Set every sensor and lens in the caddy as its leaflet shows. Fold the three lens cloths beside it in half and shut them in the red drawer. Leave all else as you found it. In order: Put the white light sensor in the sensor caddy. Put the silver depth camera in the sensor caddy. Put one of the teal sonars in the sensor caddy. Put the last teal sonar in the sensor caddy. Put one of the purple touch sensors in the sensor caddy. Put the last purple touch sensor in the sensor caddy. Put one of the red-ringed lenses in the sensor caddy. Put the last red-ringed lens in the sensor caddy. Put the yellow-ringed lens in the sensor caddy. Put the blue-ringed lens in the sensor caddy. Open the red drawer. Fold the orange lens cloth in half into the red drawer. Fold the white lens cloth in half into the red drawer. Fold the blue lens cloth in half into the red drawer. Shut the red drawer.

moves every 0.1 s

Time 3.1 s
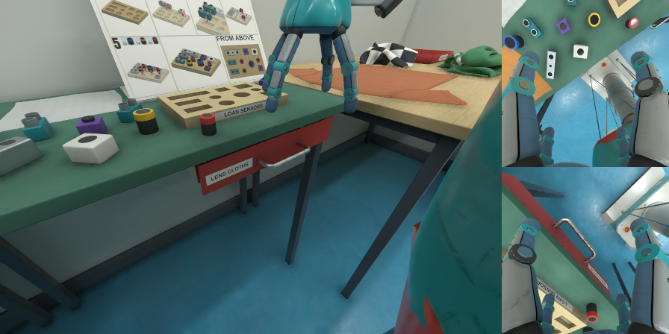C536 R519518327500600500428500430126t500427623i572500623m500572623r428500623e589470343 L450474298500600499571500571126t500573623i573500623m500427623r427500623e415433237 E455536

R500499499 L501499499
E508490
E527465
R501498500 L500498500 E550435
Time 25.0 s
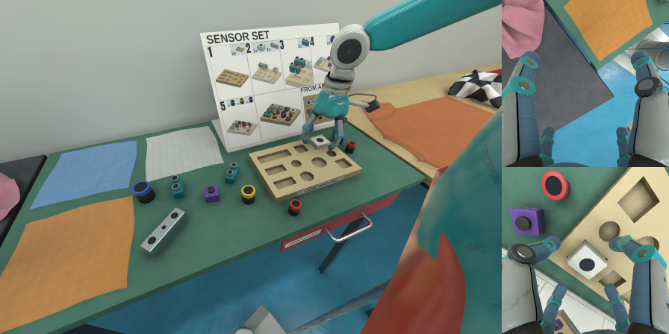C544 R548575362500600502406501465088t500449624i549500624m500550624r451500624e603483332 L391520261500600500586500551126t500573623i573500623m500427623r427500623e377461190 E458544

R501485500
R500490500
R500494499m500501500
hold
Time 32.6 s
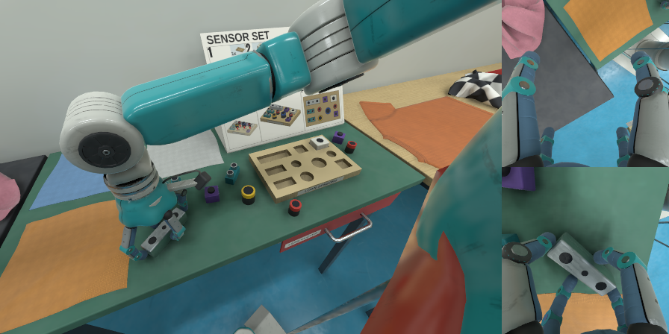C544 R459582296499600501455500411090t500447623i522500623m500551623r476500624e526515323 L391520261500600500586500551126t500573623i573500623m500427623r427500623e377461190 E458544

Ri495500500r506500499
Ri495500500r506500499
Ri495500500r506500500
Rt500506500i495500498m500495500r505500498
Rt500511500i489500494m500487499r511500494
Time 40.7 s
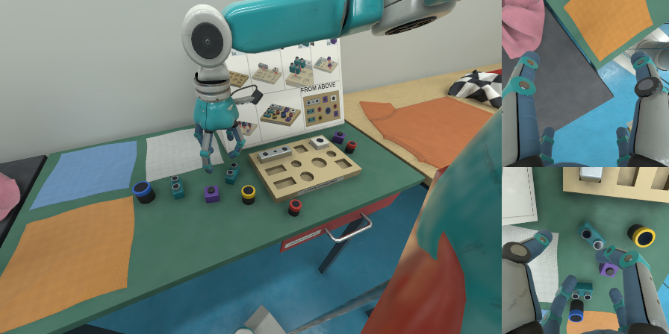C544 R482566334499600500473500404100t500443623i525500623m500556623r476500623e553500340 L391520261500600500586500551126t500573623i573500623m500427623r427500623e377461190 E458544

R478499490501483500500
R478498490501483500500
R479498490500483500500
R479498490500483500500
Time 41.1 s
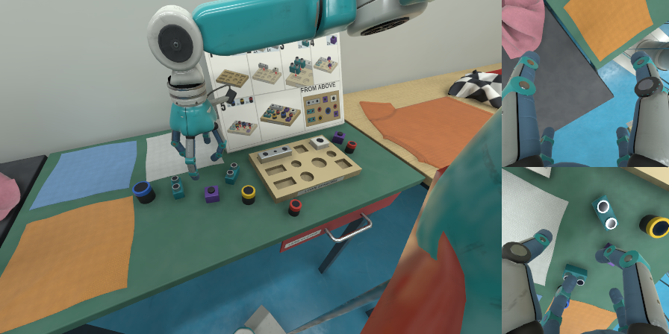C544 R472566329499600500499500400100t500443623i525500623m500556623r476500623e543500339 L391520261500600500586500551126t500573623i573500623m500427623r427500623e377461190 E458544

R479499490500483501500
R479499490500483501500
R479499490500483500500
R480503490501484500500
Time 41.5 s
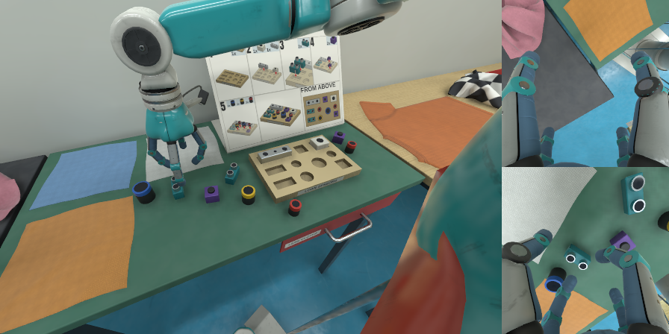C544 R462566325499600500525500403100t500443623i525500623m500556623r476500623e534500337 L391520261500600500586500551126t500573623i573500623m500427623r427500623e377461190 E458544

R482507491501486500500
R489511495500491500500
R497511498
R501507499
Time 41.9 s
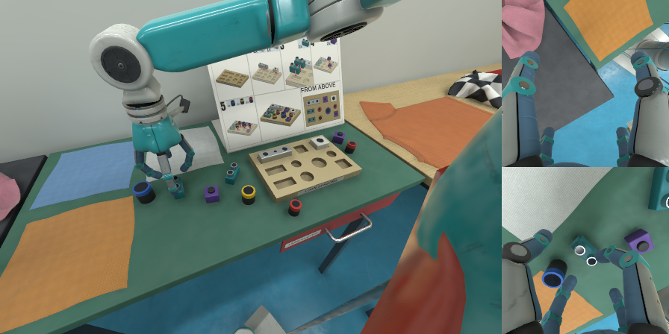C544 R457571323499600500538500408100t500443623i525500623m500556623r476500623e528501333 L391520261500600500586500551126t500573623i573500623m500427623r427500623e377461190 E458544

hold
hold
hold
R501501500500501501500
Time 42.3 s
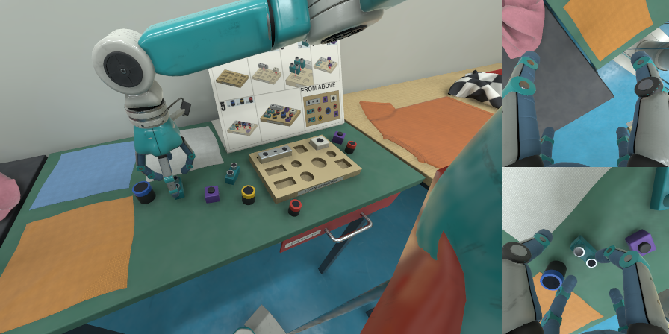C544 R457572323499600500538500407100t500443623i525500623m500556623r476500623e528502333 L391520261500600500586500551126t500573623i573500623m500427623r427500623e377461190 E458544

R500505499
R500510499500501500500
R500513498500502500500
R500515499
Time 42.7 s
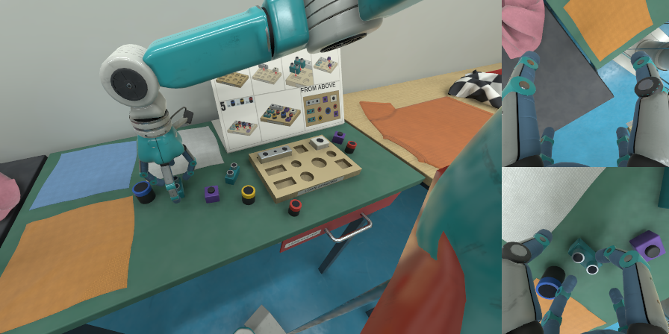C544 R457576322498600500536500407100t500443623i525500623m500556623r476500623e528504332 L391520261500600500586500551126t500573623i573500623m500427623r427500623e377461190 E458544

R500515500
R501512499
R501507499
hold
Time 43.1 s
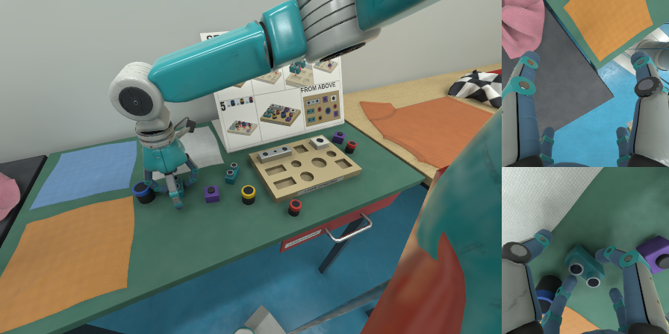C544 R457582323498600500536500407100t500443623i525500623m500556623r476500623e527507330 L391520261500600500586500551126t500573623i573500623m500427623r427500623e377461190 E458544

hold
hold
Rt500510500i496500500m500495500r505500500
hold
Rt500509500i496500500m500495500r505500500
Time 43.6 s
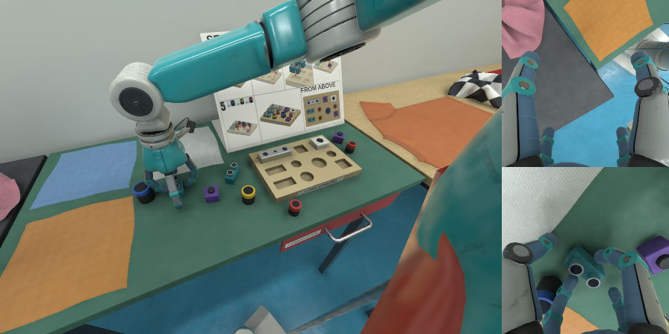C544 R457582323498600500536500407090t500450623i523500623m500553623r478500623e527507330 L391520261500600500586500551126t500573623i573500623m500427623r427500623e377461190 E458544

Rt500506500i496500500m500495500r506500500
Rt500505500i496500500m500495500r505500500
Rt500505500i496500500m500495500r506500500
Rt500505500i496500500m500495500r506500500
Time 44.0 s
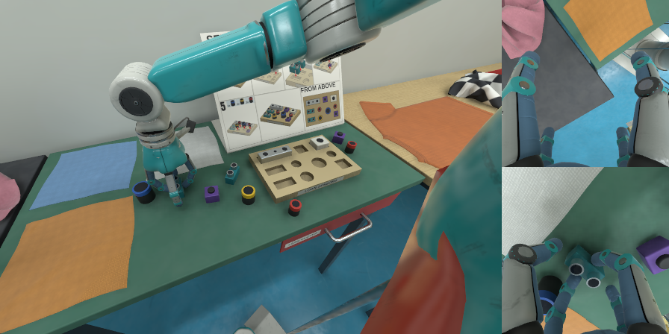C544 R457582323498600500536500407079t500456623i519500623m500548623r484500624e527507330 L391520261500600500586500551126t500573623i573500623m500427623r427500623e377461190 E458544

Rt500505500i495500500m500495500r506500500
Rt500505500i501500500m500495500r501500499
Rt500505500i500500499m500495501
Rt500505500i500500499m500495500
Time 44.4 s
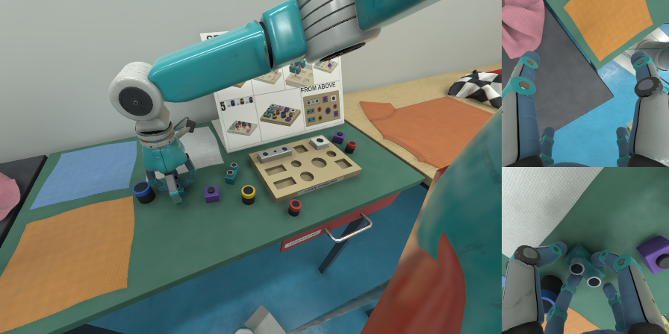C544 R457582323498600500536500407066t500463623i519500624m500542623r485500624e527507330 L391520261500600500586500551126t500573623i573500623m500427623r427500623e377461190 E458544

Rt500505500m500495500
Rt500505500m500495500
Rt500505500m500495500
Rt500506500m500495500
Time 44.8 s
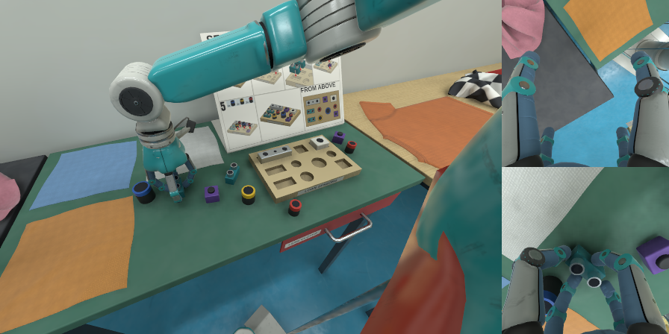C544 R457582323498600500536500407054t500469623i519500623m500536623r485500623e527507330 L391520261500600500586500551126t500573623i573500623m500427623r427500623e377461190 E458544

Rt500506500m500495500
Rt500500499m500495500
Rm500495500
Rt500498500m500495500
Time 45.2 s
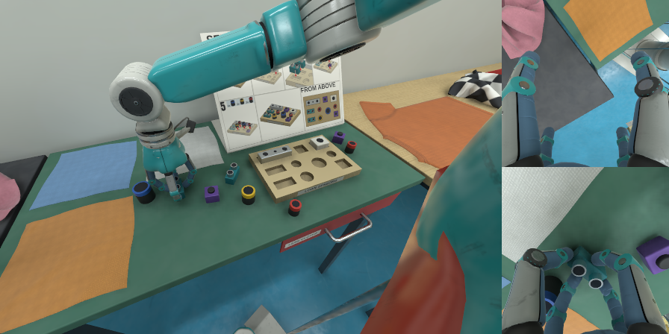C544 R457582323498600500536500407047t500471623i519500623m500532623r485500623e527507330 L391520261500600500586500551126t500573623i573500623m500427623r427500623e377461190 E458544

Rt500504499i495500498m500495498r505500497
Rt500509497i489500495m500490496r511500494
R500497499t500513496i483500492m500484494r516500491
R500491499m500484494r516500492
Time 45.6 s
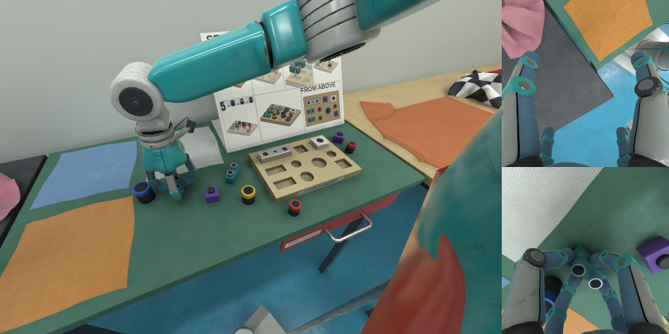C544 R457582322498600500536500407043t500473622i517500623m500529622r487500622e527507330 L391520261500600500586500551126t500573623i573500623m500427623r427500623e377461190 E458544

R501481500
R503470501501501500500
R508466501500505500500
R515472502500511500500t500512496
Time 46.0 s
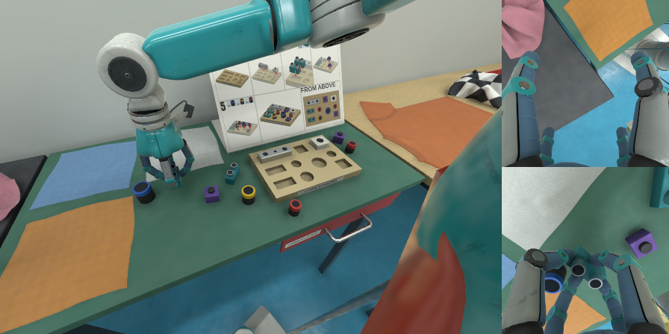C544 R458571323498600500533501405043t500473623i517500623m500529622r487500622e530502334 L391520261500600500586500551126t500573623i573500623m500427623r427500623e377461190 E458544

R521482504500515500500
R523492505500517500500
R524497505499518500500e522499508
R524499504499518500500
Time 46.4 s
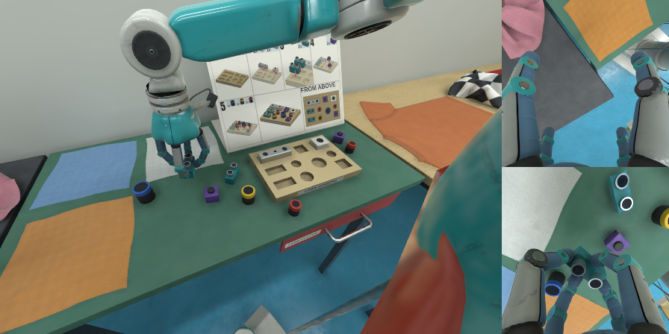C544 R467567325498600501509501400043t500473623i517500623m500529622r487500622e539501338 L391520261500600500586500551126t500573623i573500623m500427623r427500623e377461190 E458544

R523499504500517500500
R523499504500517500500
R523498504499517500500
R523499505500517500500
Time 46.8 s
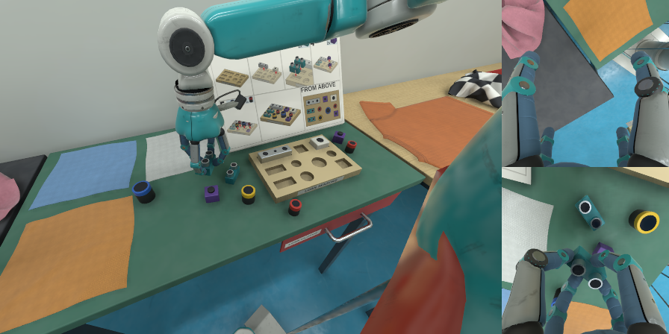C544 R476567327498600501486501401043t500473623i517500623m500529622r487500622e549501340 L391520261500600500586500551126t500573623i573500623m500427623r427500623e377461190 E458544

R523499505500517500500
R522498505500518500500
R523499504500518500500
R523499504499517500500
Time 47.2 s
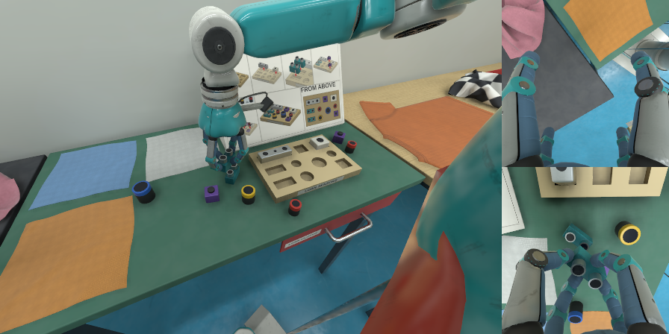C544 R487567330498600502457501410043t500473623i517500623m500529622r487500622e559501340 L391520261500600500586500551126t500573623i573500623m500427623r427500623e377461190 E458544

R523498505499517500500i484501492m500485495r515501492
R523498505500517500500i484501492r515501492
R523499504500517500500i484501492r515501492
R523499505500517500500i484501492r515501492
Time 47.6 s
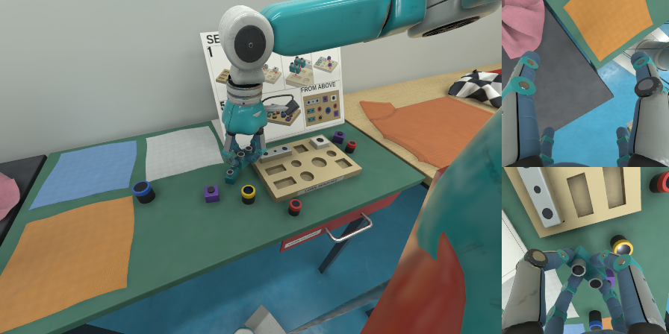C544 R497567332498600501435500424043t500473623i517500623m500529622r487500622e569501340 L391520261500600500586500551126t500573623i573500623m500427623r427500623e377461190 E458544

R522499505500517500500t500512495i484502492r515502492
R523499504500517500500i484502492r515502492
R523499505500517500500i484502492r515502492
R523499505500518500500i484502492r515502492
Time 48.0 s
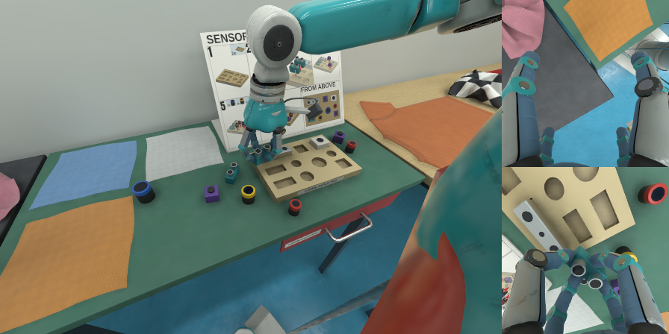C544 R507567334499600502418500443043t500473623i517500623m500529622r487500622e579499338 L391520261500600500586500551126t500573623i573500623m500427623r427500623e377461190 E458544

R521504504500517500500i484502492r515502492
R518514503499513500500i484502492r515502492
R512520503499509500500i484502492r515502492
R506519501500505500500i484502492r515502492
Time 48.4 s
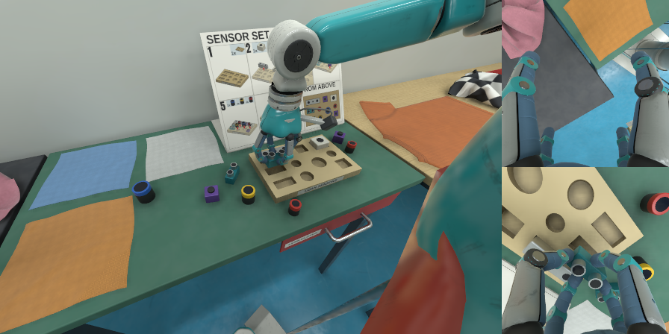C544 R514571336499600502408500460043t500473623i517500623m500529622r487500622e585500336 L391520261500600500586500551126t500573623i573500623m500427623r427500623e377461190 E458544

R502513500i484502492r515502492
R500506499i484502492r515502492
Ri484502492r515502492
Ri484502492r515502492
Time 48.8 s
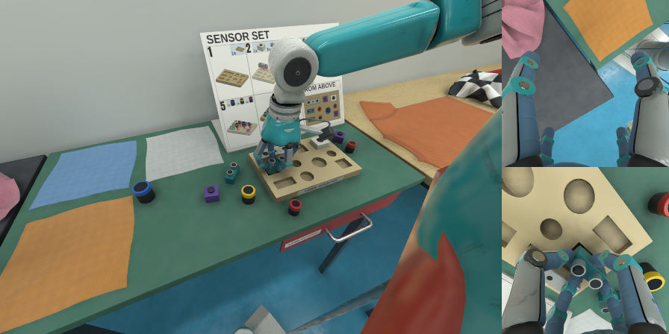C544 R515576336499600502407500462043t500473623i517500623m500529622r487500622e585502335 L391520261500600500586500551126t500573623i573500623m500427623r427500623e377461190 E458544

Ri484502492r515502492
Ri484503492r515503492
R501499500i484503492r515503492
R502500500i484503492r515503492
R502502500i484503492r515503492
R501503499i484503492r515503492
R500503499i484503492r515503492
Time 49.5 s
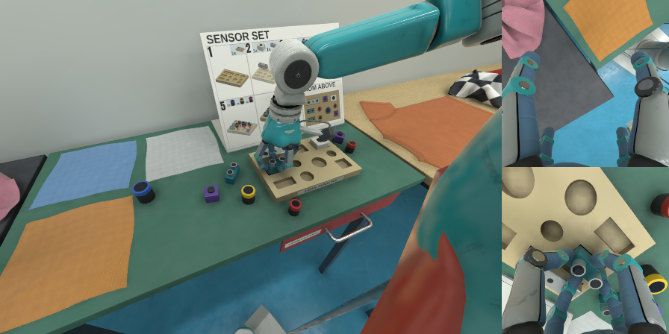C544 R515577336499600502407500462043t500473623i517500623m500529622r487500622e585502335 L391520261500600500586500551126t500573623i573500623m500427623r427500623e377461190 E458544

R500503499i484503492r515503492
Ri484503492r515503492
R501500499i484503492r515503492
Ri484503492r515503492
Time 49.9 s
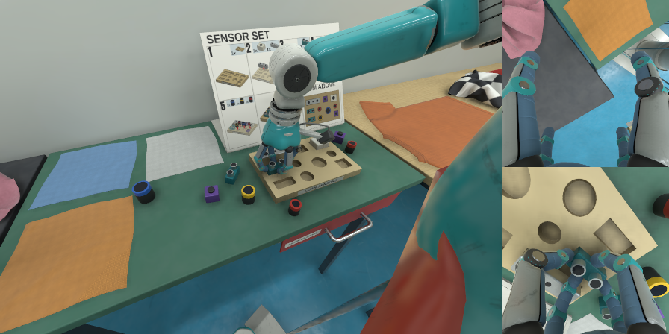C544 R515579336499600502407500462043t500473623i517500623m500529622r487500622e585503334 L391520261500600500586500551126t500573623i573500623m500427623r427500623e377461190 E458544

Ri484503492r515503492
R500499500i484503492r515503492
Ri484503491r515503492
Rt500493500i503500500m500504500r497500500
hold
Rt500493500m500504500r497500500
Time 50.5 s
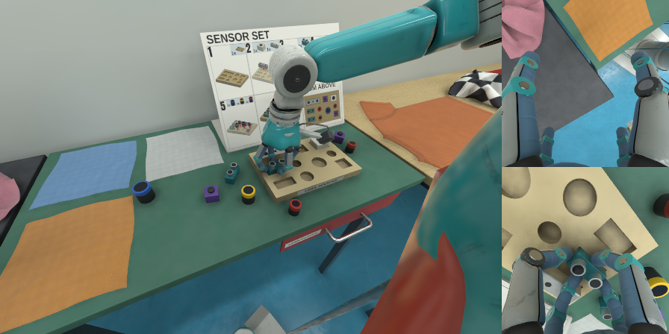C544 R515579336499600502407500462049t500469623i520500623m500531622r485500622e585503334 L391520261500600500586500551126t500573623i573500623m500427623r427500623e377461190 E458544

Rt500495500i503500500m500504500r497500500
Rt500499500i503500500m500505500
Rt500501500i502500500r497500500
hold
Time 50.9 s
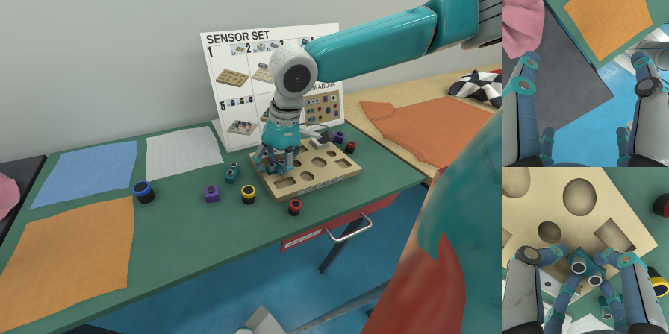C544 R515579336499600502407500462058t500465623i522500623m500536623r484500622e585503334 L391520261500600500586500551126t500573623i573500623m500427623r427500623e377461190 E458544

Rr497500500
Rr496500500
hold
Rr494500501
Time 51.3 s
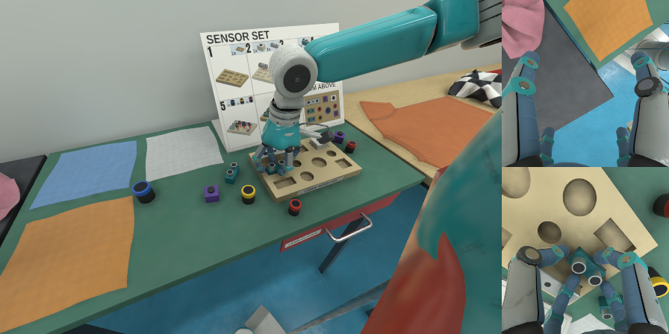C544 R515579336499600502407500462058t500466623i522500623m500537622r482500621e585503334 L391520261500600500586500551126t500573623i573500623m500427623r427500623e377461190 E458544

Rr494500502
Rr495500502
Rr497500502
R500496500t500498501i513500501m500498501r481500502
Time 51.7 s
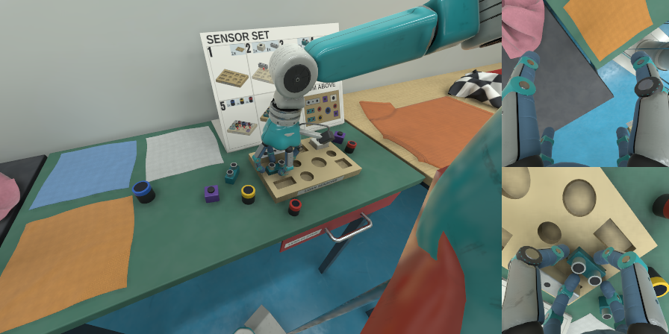C544 R515578336499600502407500462058t500466623i523500623m500537623r481500622e585503334 L391520261500600500586500551126t500573623i573500623m500427623r427500623e377461190 E458544

R500487500r478500501
R499478500500498500500t500499500i511500500r477500500
R496471500500495500500r482500500
R490471499500491500500r495500500
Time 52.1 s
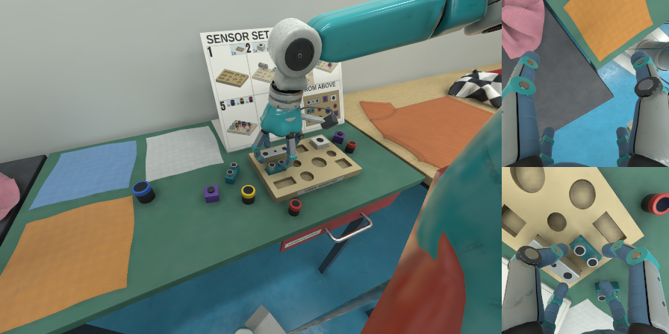C544 R514569336499600502409500458058t500464623i535500623m500535623r457500623e585499336 L391520261500600500586500551126t500573623i573500623m500427623r427500623e377461190 E458544

R486482498500486499500r504500500
R483493498500483499500r507500500
R482498498500482500500r506500500
R482499497500483500500
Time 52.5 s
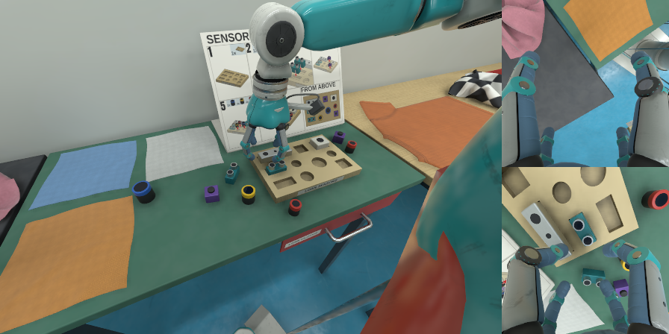C544 R506566335499600502423500436058t500464623i536500623m500535623r463500623e579498339 L391520261500600500586500551126t500573623i573500623m500427623r427500623e377461190 E458544

R482499497500483500500
R482499498500482500500
R482499498500482500500
R482499498500483500500
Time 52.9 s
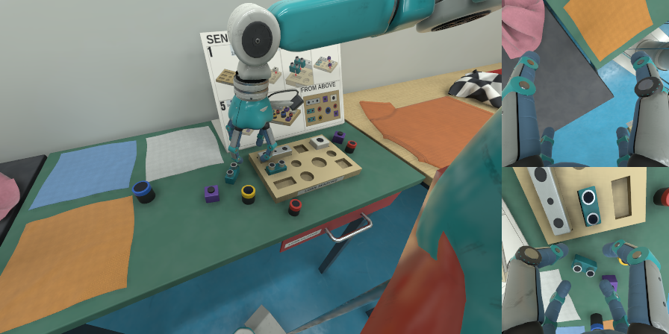C544 R498566335499600501442500418058t500464623i536500623m500535623r464500623e571499340 L391520261500600500586500551126t500573623i573500623m500427623r427500623e377461190 E458544

R482499498500483500500
R482499498501483500500
R482501498501482500500
R485505498500485500500
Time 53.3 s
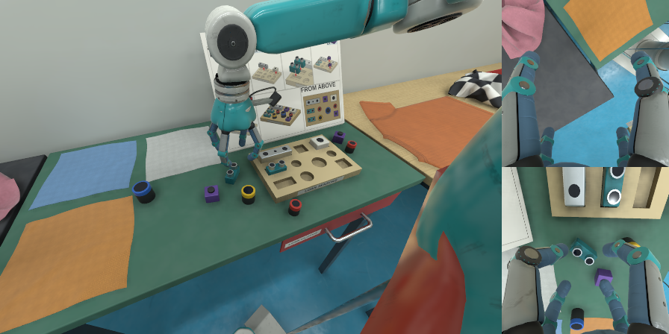C544 R490567334499600501466501406058t500464623i536500623m500535623r464500623e562500341 L391520261500600500586500551126t500573623i573500623m500427623r427500623e377461190 E458544

R490511499500491500500
R496514499500496500500
hold
R501501500
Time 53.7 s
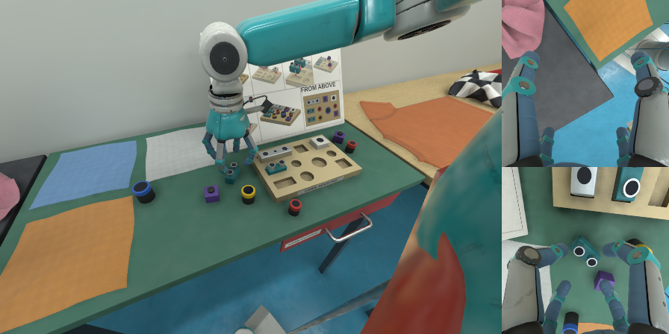C544 R488571334499600501471500404058t500464623i536500623m500535623r464500623e559502340 L391520261500600500586500551126t500573623i573500623m500427623r427500623e377461190 E458544

hold
R501499499
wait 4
R501501499500499500500
R500505499
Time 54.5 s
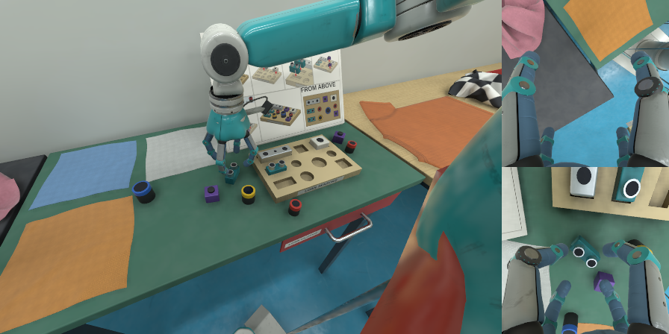C544 R488572334499600501472500404058t500464623i536500623m500535623r464500623e559502340 L391520261500600500586500551126t500573623i573500623m500427623r427500623e377461190 E458544

R500510499
R500514499500500501500
R501515499
R501515499
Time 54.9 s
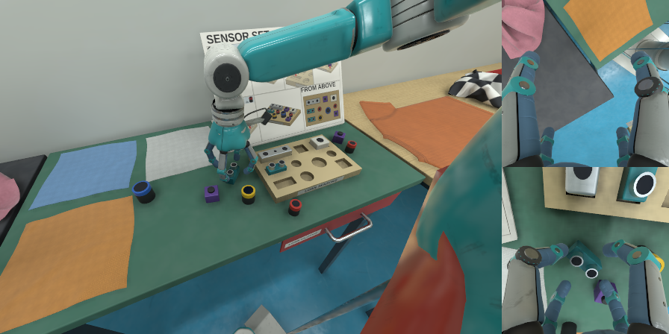C544 R488579334498600501472500404058t500464623i536500623m500535623r464500623e559505338 L391520261500600500586500551126t500573623i573500623m500427623r427500623e377461190 E458544

R500511500
R500506500
R501502500
R501500499
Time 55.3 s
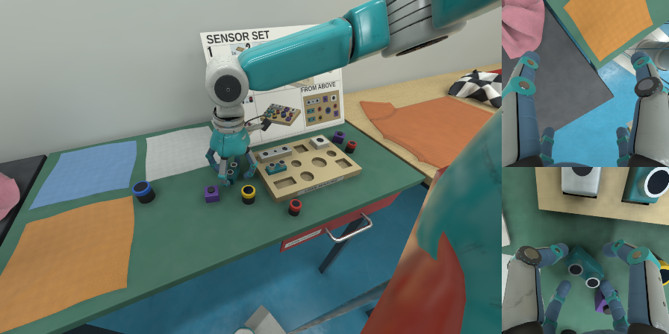C544 R488582334498600501472500404058t500464623i536500623m500535623r464500623e558506337 L391520261500600500586500551126t500573623i573500623m500427623r427500623e377461190 E458544

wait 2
Rt500505500i495500500m500494500r505500500
hold
Rt500505500i495500500m500494500
Rt500505500i495500500m500494500r504500500
